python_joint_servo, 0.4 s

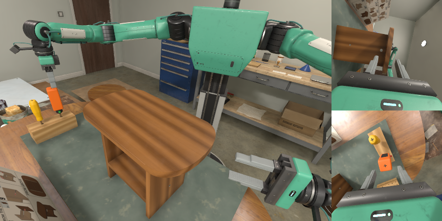R joints 57 71 -47 76 -103 98 33, 573 -648 444, 1 -1 -100, -55 -84 0, 64. L joints 85 34 -116 57 24 70 -29, 737 144 463, 3 -100 0, 0 0 100, 50. Torso joints 812. Base. Camera 1054 76 772, -80 -29 -53, -38 92 6
right.servo_j([1.002, 1.240, -0.827, 1.320, -1.804, 1.702, 0.571])
right.gripper.move(0.064)
left.servo_j([1.476, 0.587, -2.031, 0.999, 0.415, 1.216, -0.508])
left.gripper.move(0.050)
torso.move(0.812)
base.move(0.000, 0.000, 0.000)

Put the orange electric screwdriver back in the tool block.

right.servo_j([0.959, 1.369, -0.798, 1.507, -1.709, 1.722, 0.657])
left.servo_j([1.475, 0.584, -2.031, 0.992, 0.416, 1.218, -0.506])
